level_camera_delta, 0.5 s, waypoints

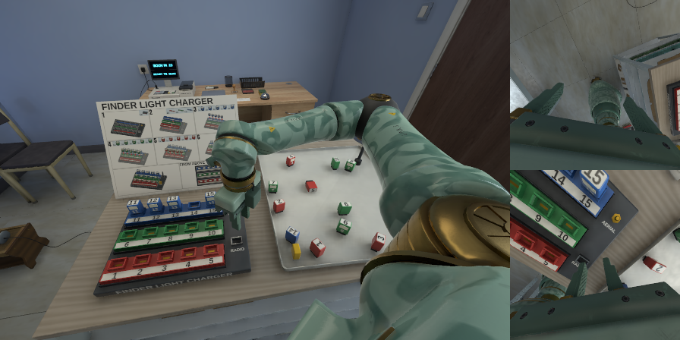R -34 390 298, -1 100 0, 50 0 87, 30. L -473 239 -136, 0 100 0, 44 0 90, 110. Base. Head -44 39. Camera 470, 0 62 78, 100 0 0

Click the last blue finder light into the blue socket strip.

R500500500500500500500 L500500500 B480491455
